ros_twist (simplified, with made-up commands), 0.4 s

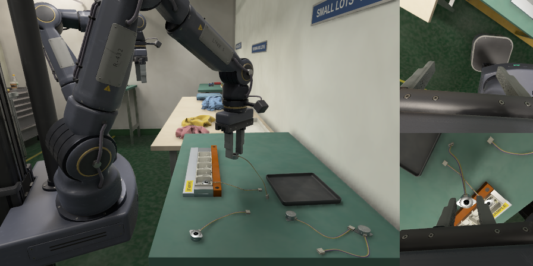R 444 -182 1003, 0 0 -100, -94 -34 0, 35. L 289 338 1184, 0 0 -100, 0 -100 0, 110. Base. Camera 106 -736 1259, 37 88 -29, 92 -39 -2

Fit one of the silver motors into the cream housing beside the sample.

right_twist: {linear: {x: -0.006, y: 0.112, z: -0.046}, angular: {x: 0.01, y: 0.00, z: 1.56}}
right_gripper: {position: 0.032}
left_twist: {linear: {x: 0.000, y: 0.001, z: 0.000}, angular: {x: 0.00, y: 0.00, z: 0.00}}
left_gripper: {position: 0.110}
cmd_vel: {linear: {x: 0.000, y: 0.000}, angular: {z: 0.000}}
